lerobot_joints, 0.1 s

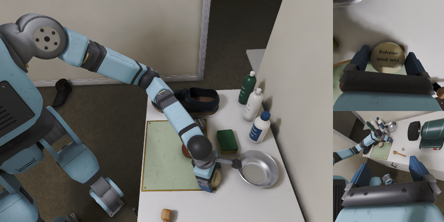R joints 50 20 -30 110 -99 79 4, 564 -48 421, 13 88 -47, 89 -31 -34, 94. L joints 14 43 -19 98 -146 81 39, 574 466 22, 29 10 -95, 33 -95 0, 88. Torso joints 404. Camera 718 160 781, -49 42 -77, 70 71 -6
{"right_j1.pos": 50.0, "right_j2.pos": 20.0, "right_j3.pos": -29.9, "right_j4.pos": 110.3, "right_j5.pos": -98.9, "right_j6.pos": 78.6, "right_j7.pos": 4.1, "right_grip.pos": 100, "left_j1.pos": 13.6, "left_j2.pos": 43.0, "left_j3.pos": -19.2, "left_j4.pos": 97.6, "left_j5.pos": -146.3, "left_j6.pos": 81.4, "left_j7.pos": 38.6, "left_grip.pos": 94, "t1.pos": 404.5}

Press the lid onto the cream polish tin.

{"right_j1.pos": 50.0, "right_j2.pos": 20.1, "right_j3.pos": -29.8, "right_j4.pos": 110.4, "right_j5.pos": -98.9, "right_j6.pos": 78.6, "right_j7.pos": 4.1, "right_grip.pos": 100, "left_j1.pos": 13.6, "left_j2.pos": 43.8, "left_j3.pos": -18.8, "left_j4.pos": 99.5, "left_j5.pos": -146.1, "left_j6.pos": 82.7, "left_j7.pos": 39.3, "left_grip.pos": 94, "t1.pos": 404.5}
